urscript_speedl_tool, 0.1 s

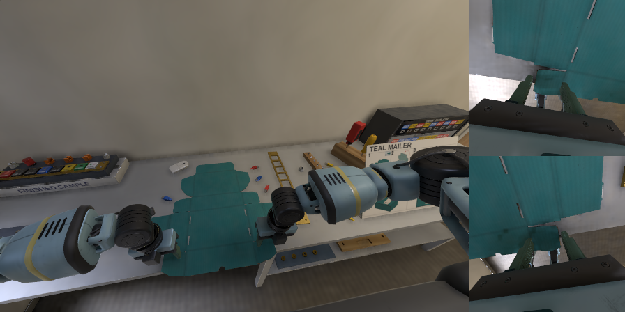R 115 559 225, -9 100 -2, 99 9 15, 56. L -210 559 179, 9 100 1, 98 -9 15, 56. Base. Camera 1387, 0 64 77, 100 0 0

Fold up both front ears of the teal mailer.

speedl(in_tool([-0.001, 0.026, 0.105, 0.00, 0.00, 0.00]), a=5) # right
rq_move(126) # right
speedl(in_tool([-0.003, -0.029, 0.105, 0.00, 0.00, 0.00]), a=5) # left
rq_move(125) # left
set_base([0.000, 0.000, 0.00])
